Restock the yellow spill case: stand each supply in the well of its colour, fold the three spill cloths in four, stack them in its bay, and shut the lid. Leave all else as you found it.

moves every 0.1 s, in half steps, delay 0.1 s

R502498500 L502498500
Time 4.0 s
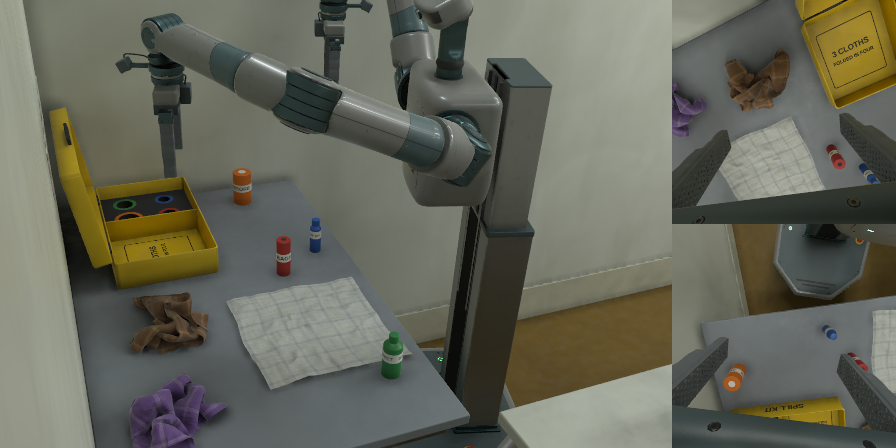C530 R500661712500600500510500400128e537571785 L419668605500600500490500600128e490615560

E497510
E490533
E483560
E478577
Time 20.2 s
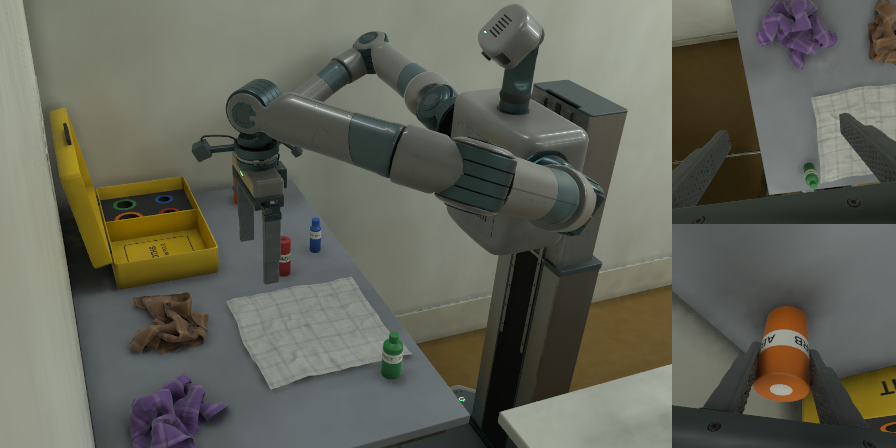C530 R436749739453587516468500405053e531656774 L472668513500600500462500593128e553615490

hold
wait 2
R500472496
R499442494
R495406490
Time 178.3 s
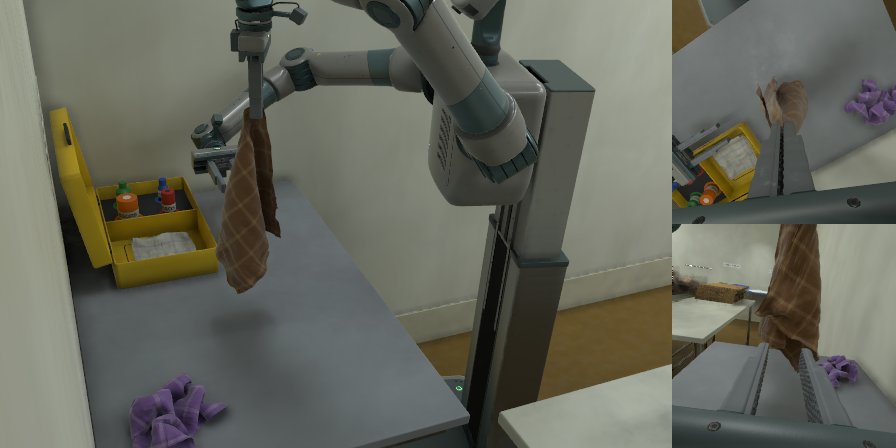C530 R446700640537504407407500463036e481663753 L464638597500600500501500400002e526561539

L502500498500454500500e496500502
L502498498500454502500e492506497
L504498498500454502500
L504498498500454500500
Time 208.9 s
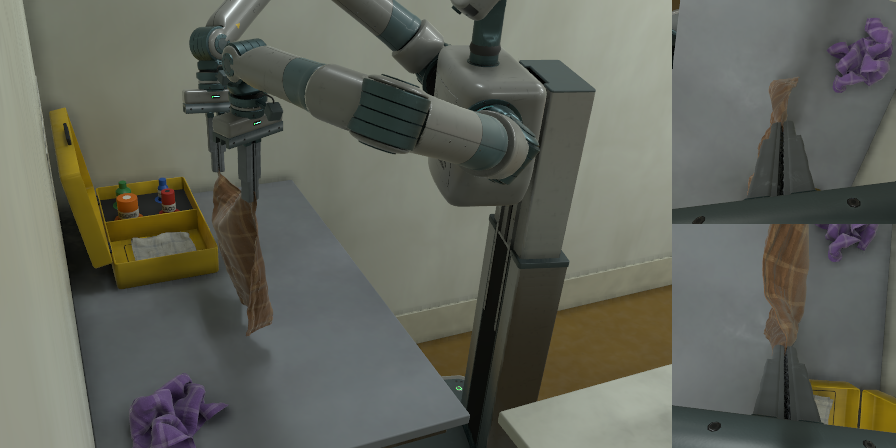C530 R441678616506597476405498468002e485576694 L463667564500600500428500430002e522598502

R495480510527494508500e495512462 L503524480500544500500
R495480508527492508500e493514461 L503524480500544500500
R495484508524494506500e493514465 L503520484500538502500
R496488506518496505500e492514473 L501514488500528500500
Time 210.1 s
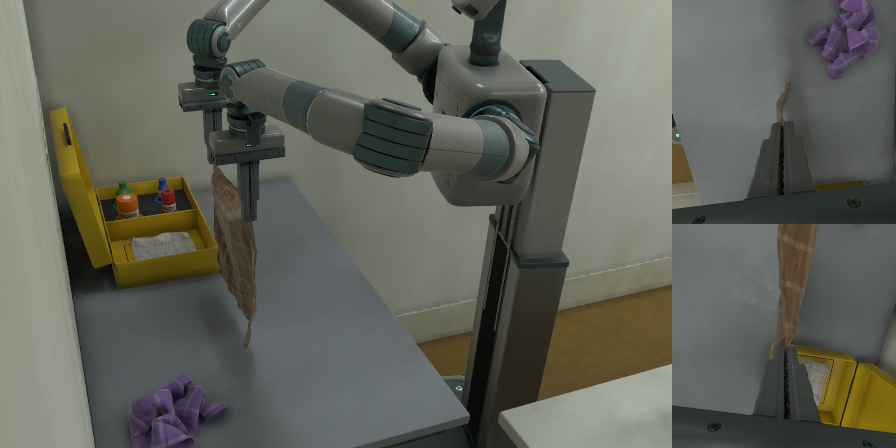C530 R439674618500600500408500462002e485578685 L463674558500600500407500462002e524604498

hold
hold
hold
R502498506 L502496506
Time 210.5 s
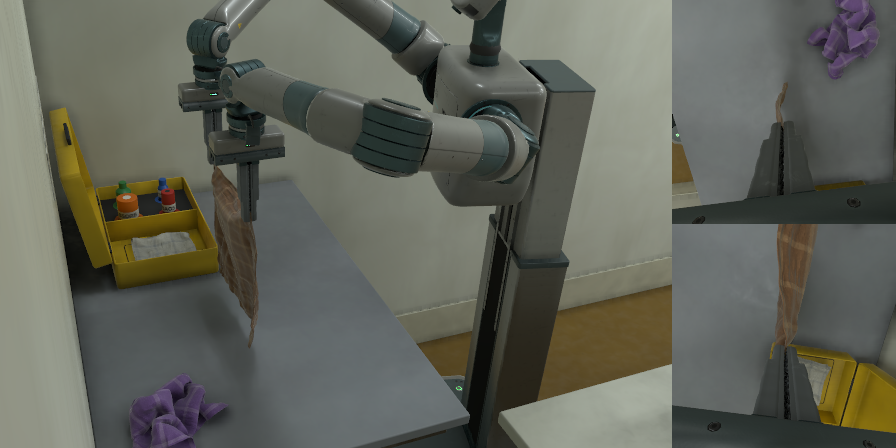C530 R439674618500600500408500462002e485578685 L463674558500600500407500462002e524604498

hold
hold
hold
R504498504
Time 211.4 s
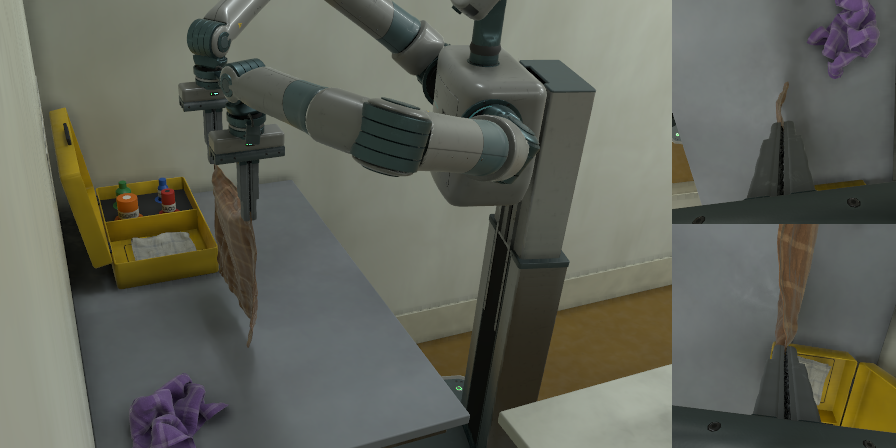C530 R439674618500600500408500462002e485578686 L463674559500600500407500462002e523604498

hold
hold
R501512508e485520509 L506512498
R503528512e474534520 L510526495
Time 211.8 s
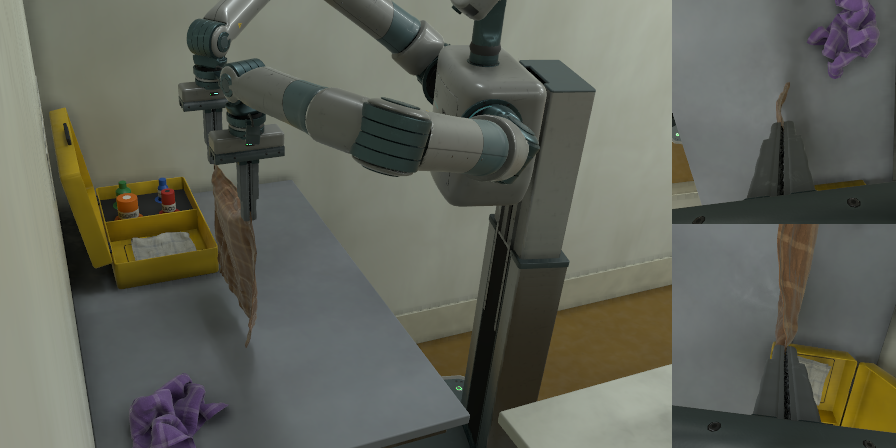C530 R439674618500600500408500462002e485578685 L463674559500600500407500462002e523604498

R507544519e466546532 L516544495
R515554521500500498500e464550531 L522552500502500498500
R524556522500500496500 L532556506502500496500
R537554521502500494500 L541554513502500494500
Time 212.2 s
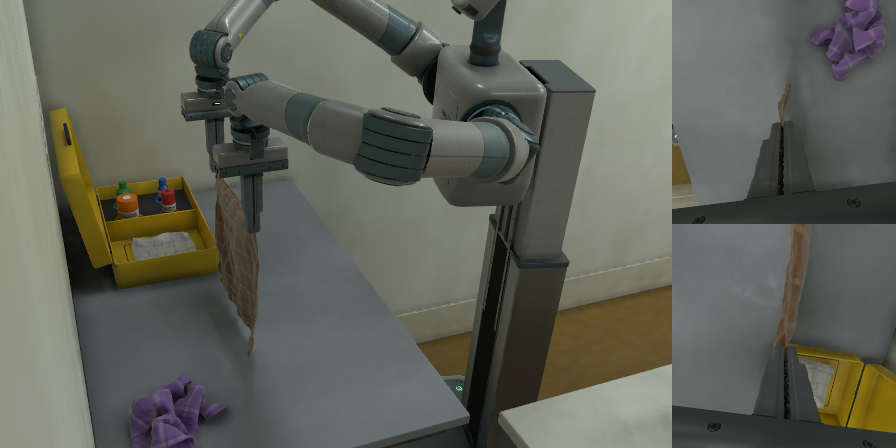C530 R440681621501600500407501462002e481583690 L466681558500600500408501462002e524607497

R547546521502500494500 L549546520503500492500
R554540524503500492500 L555540522503500492500
R560534526503500492500 L558534524503500492500
R562532529503500490500 L560530526503500492500
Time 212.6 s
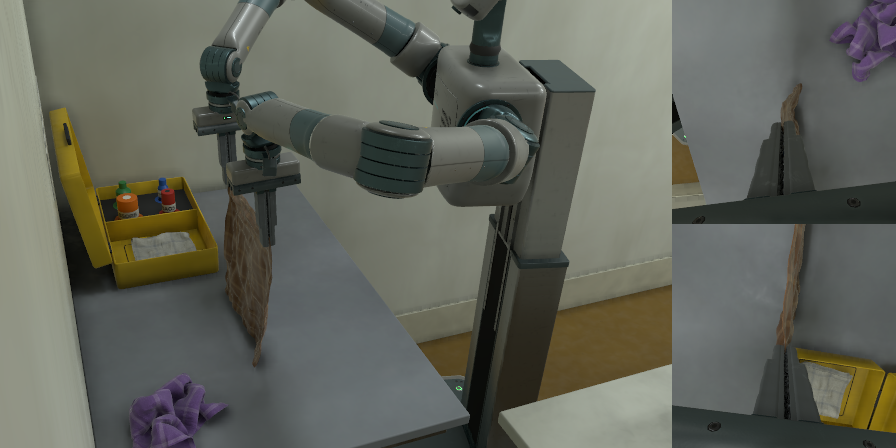C530 R447689624504600502408504462002e479586693 L473689560504600502408505462002e524611495

R562532529505500490500 L562530527505500492500e500510498
R560532526505500490500e489516515 L562532527505500490500e500512496
R558536524505500492500e482528521 L558534524505500490500
R556538524503500492500 L556538524503500490500
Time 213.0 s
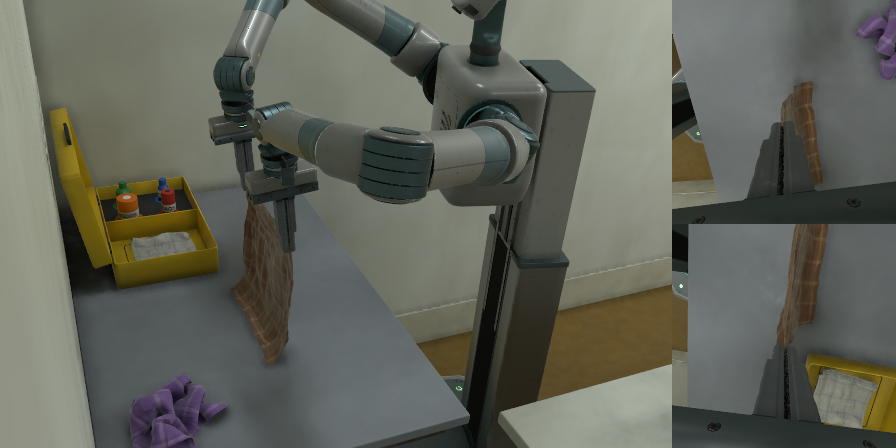C530 R457695628509600504408510462002e478586696 L483695564509600504408510462002e525613493

R554542524503500492500 L554540524503500492500
R552544524503500492500 L552544524503500492500
R552546524503500492500 L553544522503502492500
R551546522503500492500 L553546522503500492500
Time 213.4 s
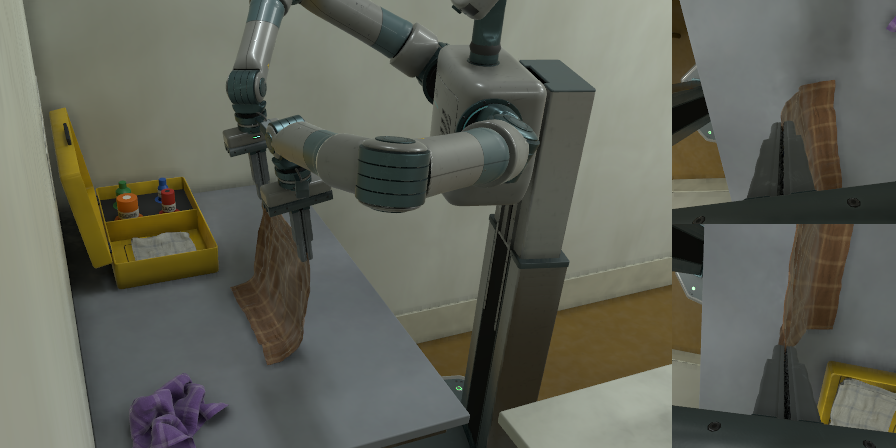C530 R465702632513599505408514463002e476590699 L491702568513599505409514462002e524616493

R551546522503500492500 L551546522503500492500
R550546524505500492500e484534505 L551546522504500494500
R550546524503500492500e481542511 L551546522504500494500
R551546522502500494500e479546511 L551546522502500494500
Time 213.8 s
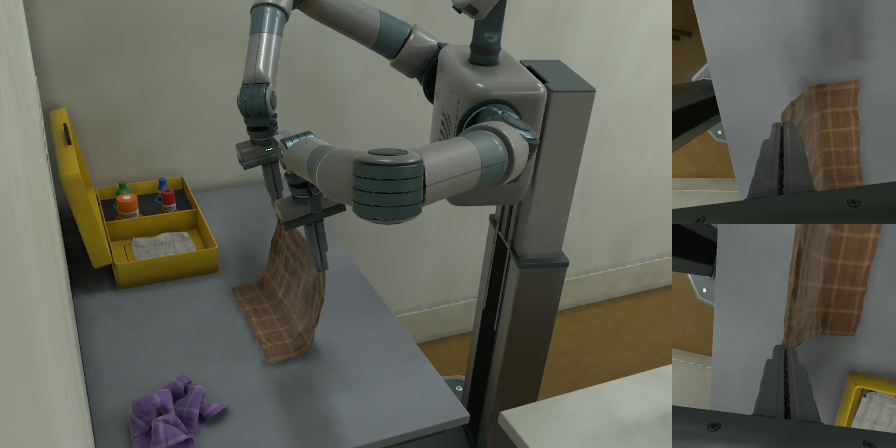C530 R473710635517598507409519463002e474594699 L500710571517598507409519463002e523621493

R551546522502500494500e481542507 L551546522503500492500
R549546522502500494500e486534499 L549544522
R541540519502500494500 L541538517502500494500
R531530514 L531528514e490516505
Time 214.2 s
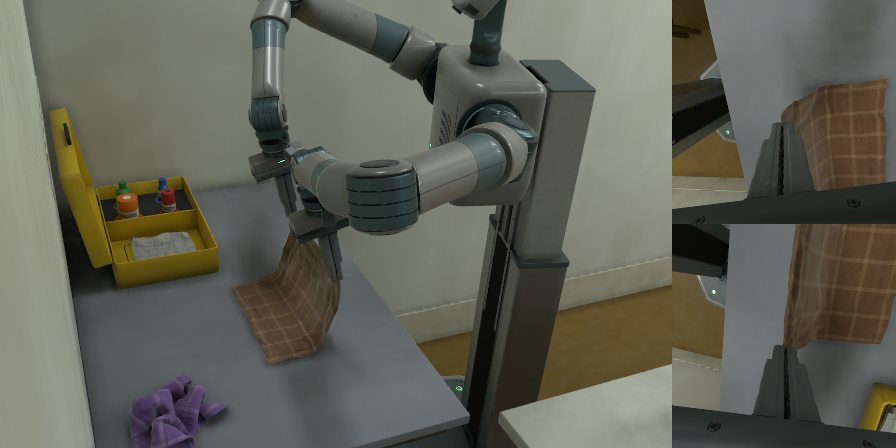C530 R481718638521597508410522463002e471600701 L507718574521597509410522463002e521625493

R519516509 L519516509
hold
hold
hold
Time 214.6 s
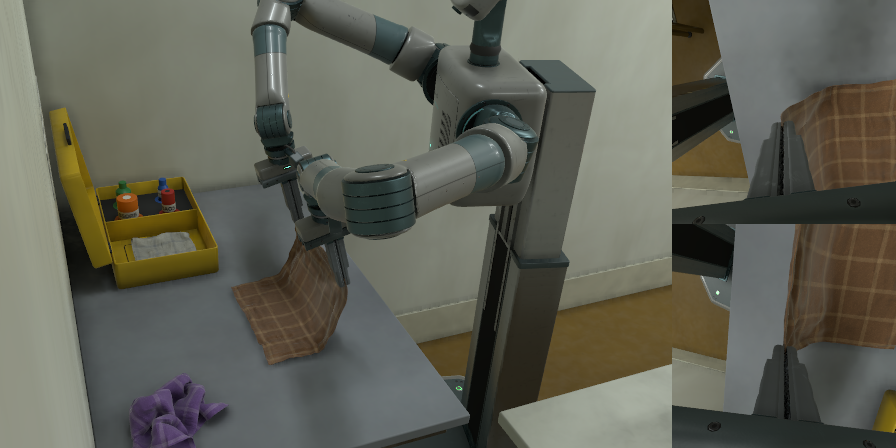C530 R484721639522597509410524463002e471602700 L510721576522597509410524463002e520627493

L502498502
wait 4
R502498500
hold
hold
R504512500e490528505 L504510500
R506526500e483546509 L506524500
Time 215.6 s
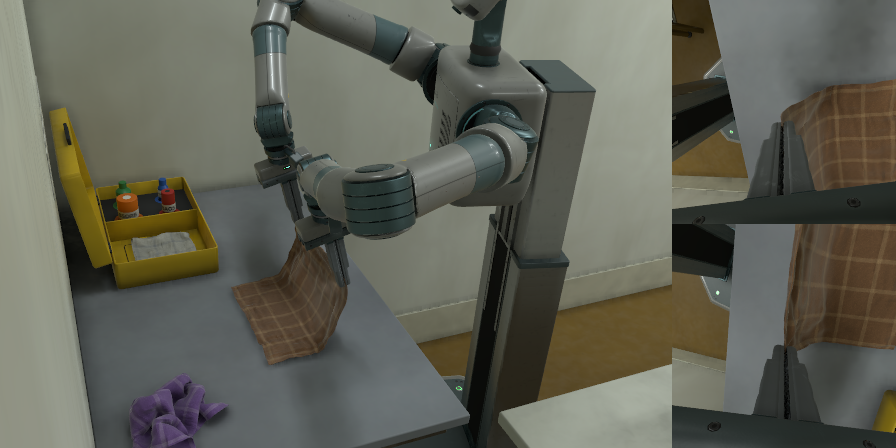C530 R484721639522597509410524463002e471602700 L510721576522597509410524463002e520627493

R502542498500500498500e478562502 L502540496500500498500
R492548493500500496500 L494548494500500496500
R481546489502500494500 L483548489502500494500
R471544486502498494500 L471544486502500494500
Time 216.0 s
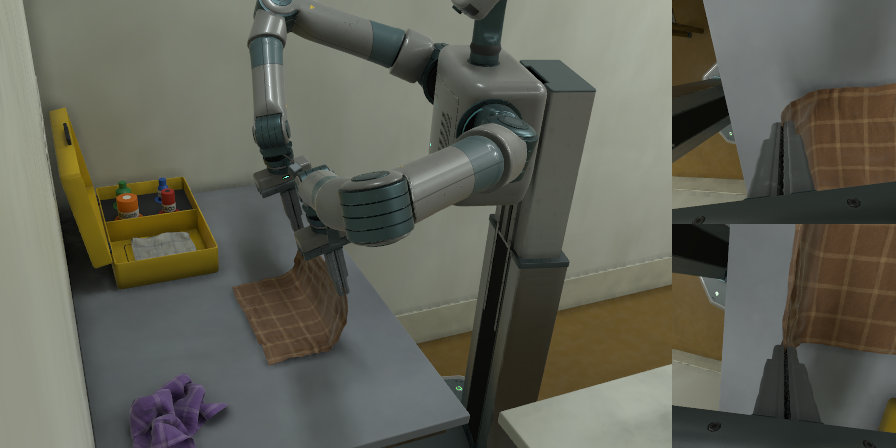C530 R484727638523597509410525463002e468609701 L510727575523597509411525463002e519631493

R463538485502500494500 L463538483502500494500
R459536485502500494500 L459536483502500494500
R457536485502500494500 L459534485502500494500
R457536485502500494500 L457534485502500494500
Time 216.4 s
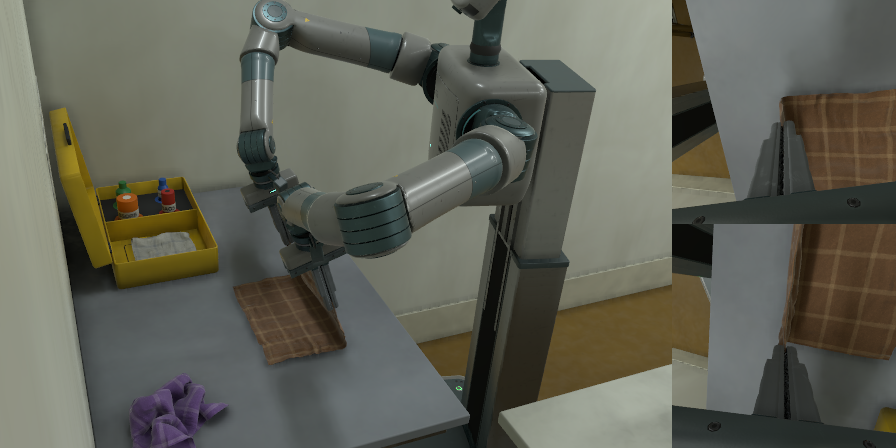C530 R477734635527596511411529464002e465618698 L504734572527596511412529464002e518635494

R459536485503500492500 L459534485503500492500
R459534485503500492500 L457534483505500492500
R459534485505500490500 L459534483505500490500e479524518
R459534483505500490500 L457534483505500490500
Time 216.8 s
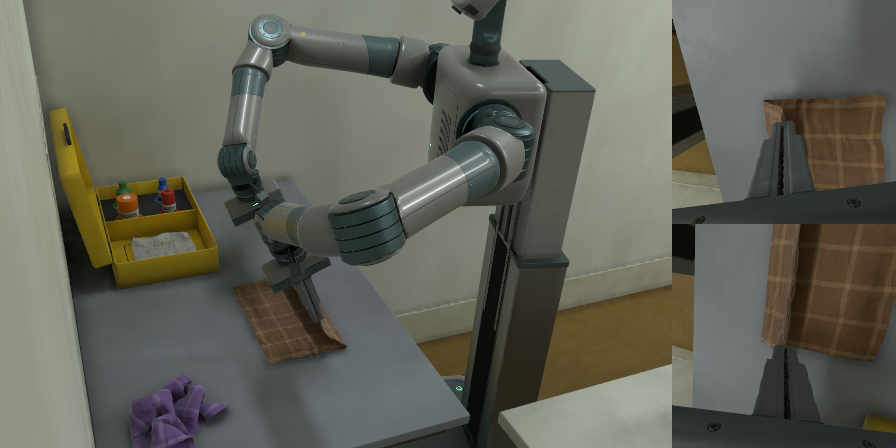C530 R470740633532594512413534464002e464627694 L497740569531594513413534464002e516640495

R457532483505498492500 L459534485503500490500
R457532485503500492500e499556458 L457532485503500490500
R457534485503500492500e501556452 L459532485503500490500
R457534485505500490500 L459534483505500490500
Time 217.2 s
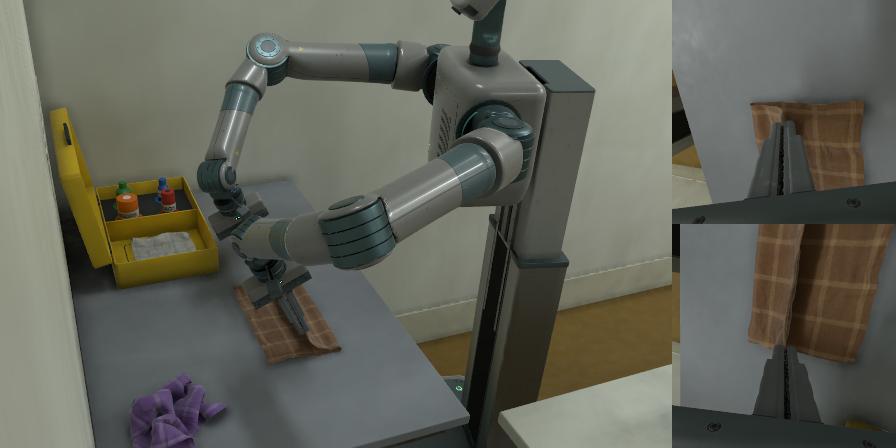C530 R463746630537592515415540465002e463636688 L489746566537591515416541465002e513644498

R459536483505500490500 L459534483505500492500
R459534481505500492500 L459534481503500492500
R459534481503500492500 L459534481503500492500
R461532483503498492500 L461534481503500492500
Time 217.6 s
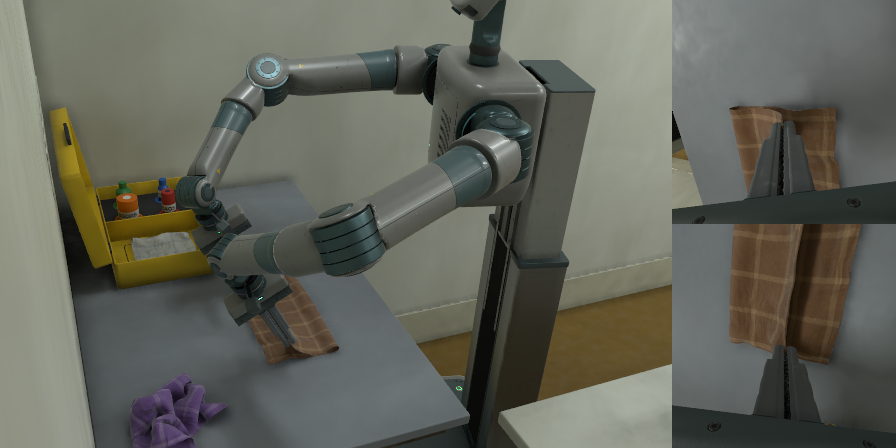C530 R456752626542589517418546467002e464646679 L482752563542589518418546466002e510649501

R467528486502498494500 L467528486502500494500
R477520490502500496500 L477520488502500496500
R488512495502500498500 L488510493
R496504500 L496504498500500498500
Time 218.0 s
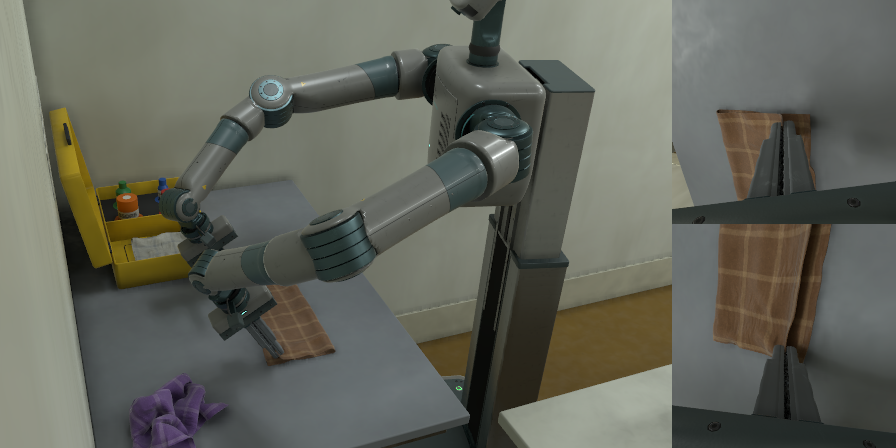C530 R450757624546587518420550467002e467656670 L477757560546587519420550467002e507654505

hold
hold
hold
hold
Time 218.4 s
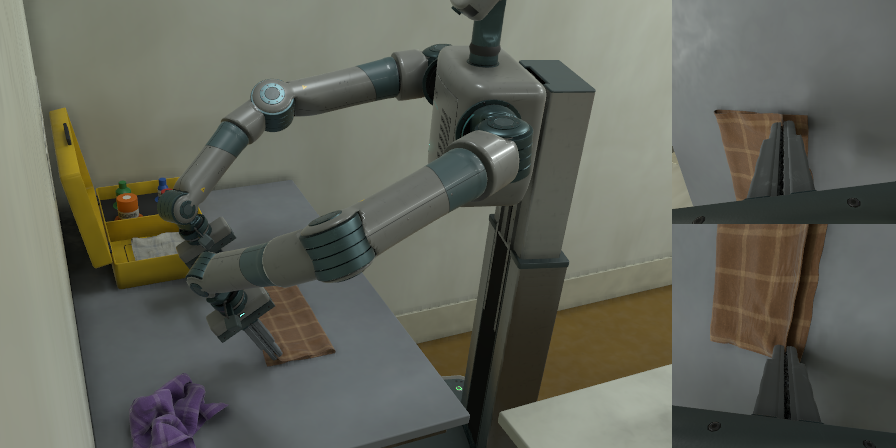C530 R449757623546587519420550467002e468658668 L476757560546587519420550467002e506655506

hold
hold
R504496504
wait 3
R502498502502500494500 L500498500502500494500
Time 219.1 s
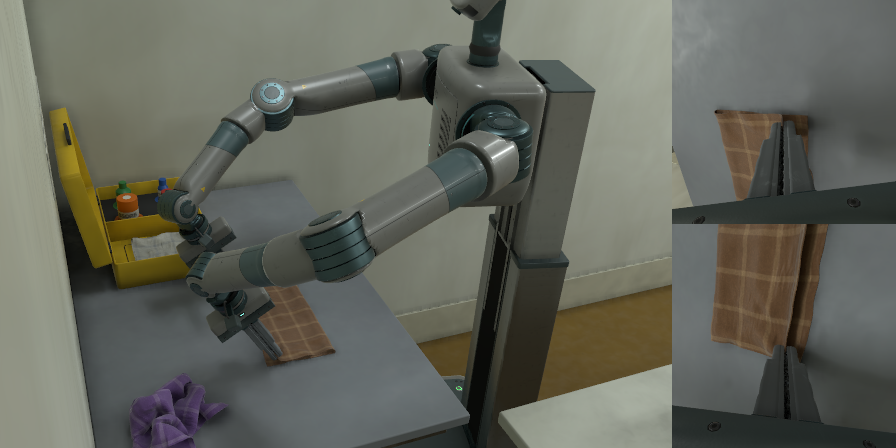C530 R450757623546587519420550467002e467658669 L476757560546586519420550467002e506655506

R500498502505500486500 L500498500505500486500
R500498500507500482500 L500498500507500482500
R500498500507498482500 L500498502507502482500
R502498502507498486500 L500496502507502482500
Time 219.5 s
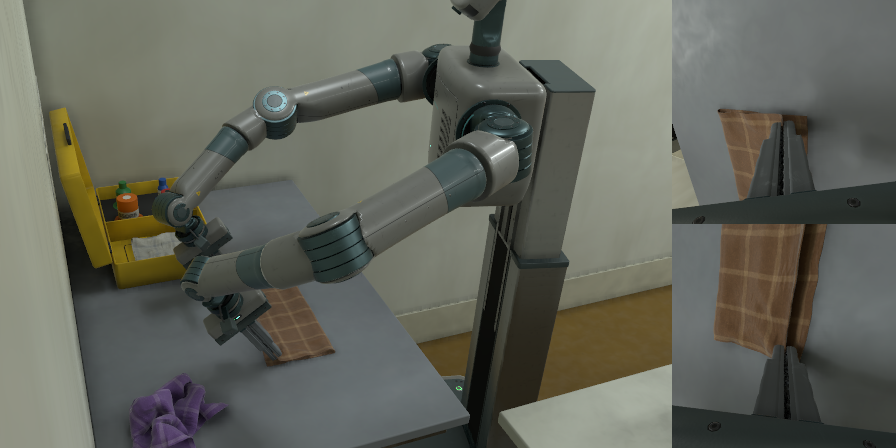C530 R449757623551583520423555468002e470663664 L476757559551583522423555468002e505657508

R506496504505498490500e572582397 L500496502505500482500
R510494505 L500496502505500482500
L502498502505500486500
hold
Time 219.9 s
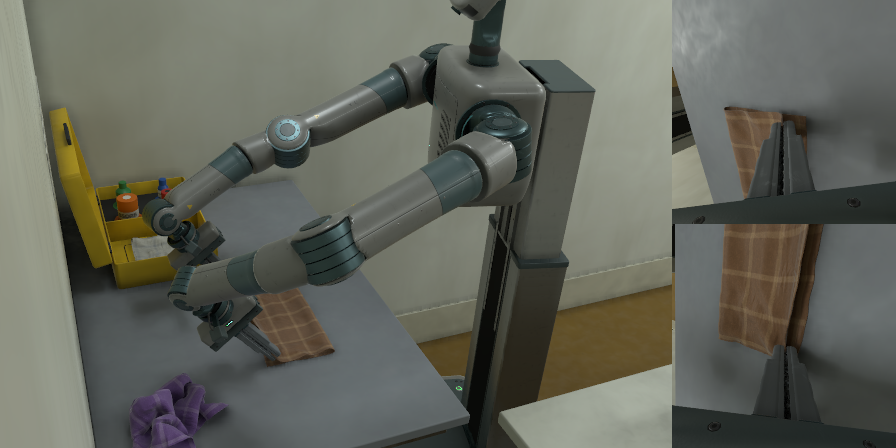C530 R448757623557579523427561469002e479674649 L476757559559577524429564471002e502661512

hold
hold
hold
hold
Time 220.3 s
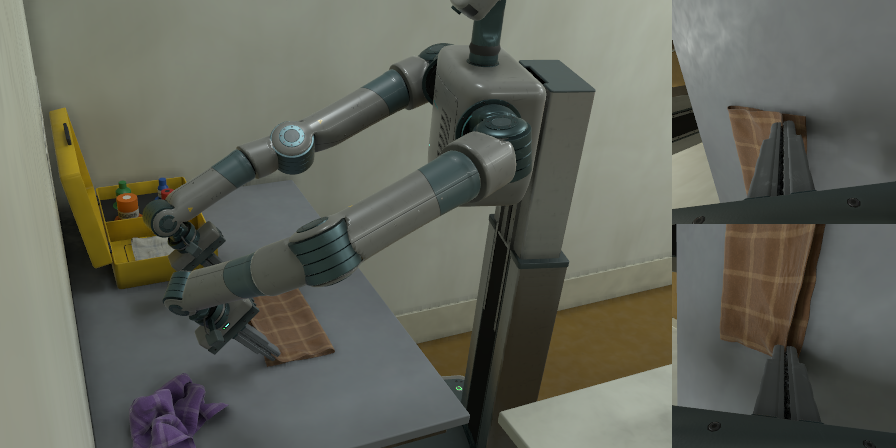C530 R449757623557579523427562470002e481675647 L475757559562574526431567472002e501662514

hold
R510496507500500500514 L502496502500500500514
hold
hold
hold
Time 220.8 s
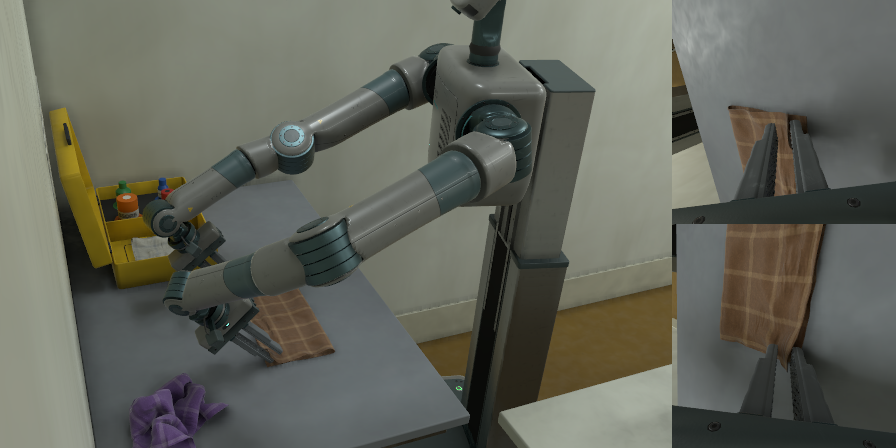C530 R449757623557579524427562470016e481675647 L475757559562574526431567472016e501662513

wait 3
R500488502498502504500 L490492497498500502500
L480488493498500506500
R500488502e500498496 L480488493
hold
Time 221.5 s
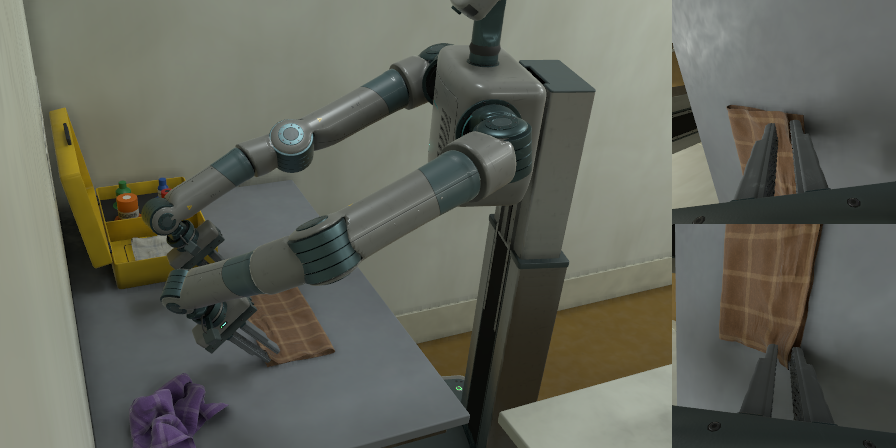C530 R448756622556580523426561470016e480674648 L473756559561575525430566471016e501662514

L498496500
hold
hold
hold
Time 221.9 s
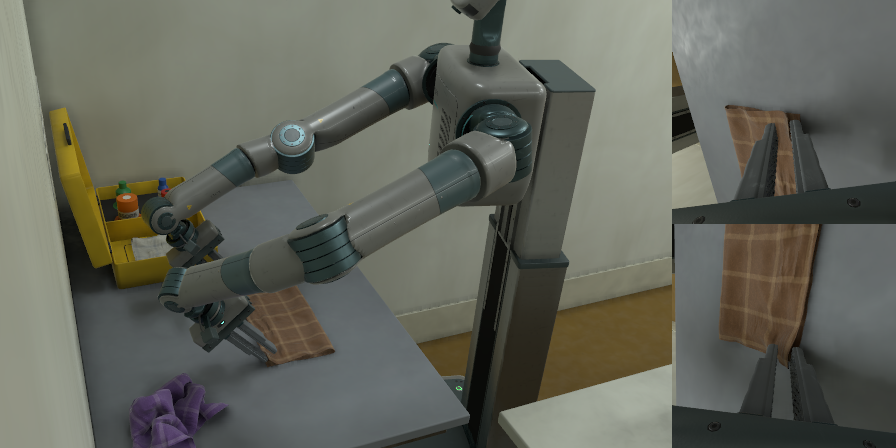C530 R447756622556580522426560470016e481675647 L472756558560576525430565471016e501661514

hold
R502498506500498506500e471476538 L500498500498500506500
R502496504497498510500e448448576 L498498500495500510500
R502494504495500514500 L496498500493500514500
R504492502491500513500 L496496502493500516500
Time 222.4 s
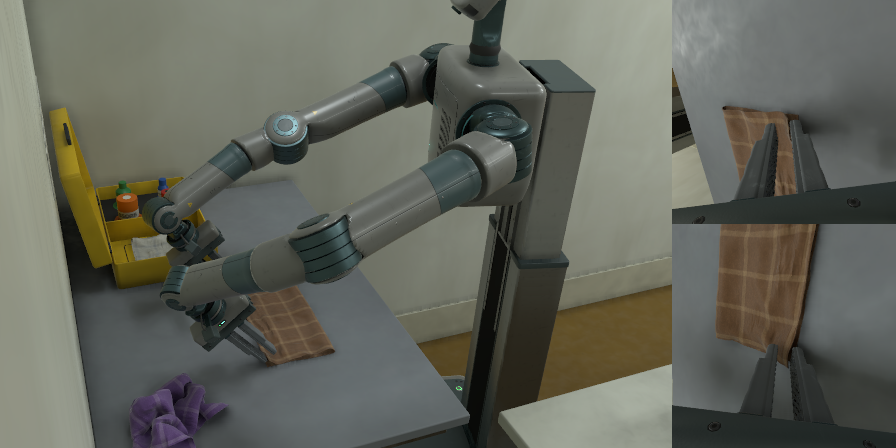C530 R447757622553582523424558469016e477671652 L472756558558578524428562470016e501660513

R500492500491502517500 L494496500493500518500
R494494498488500523500 L492496495490500523500e507468482
R488492495488500529500 L488496495488500531500
R486492497486500533500 L488496497485500535500
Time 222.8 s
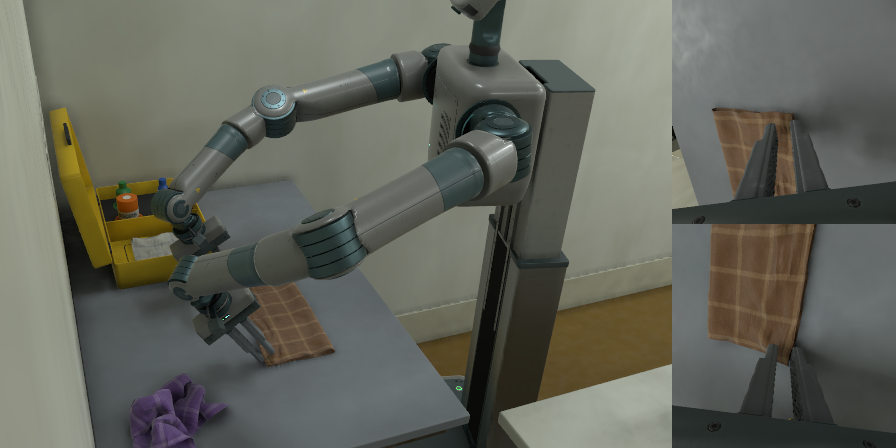C530 R446756622544588519419548467016e469661666 L471756557549585520421553468016e503656510

R488486497486500533500 L488490499485500535500
R492478497486502533500e484428557 L488480499486500533500
R496466498486500531500 L490470499488500531500
R500456500486500529500 L494458502488500527500
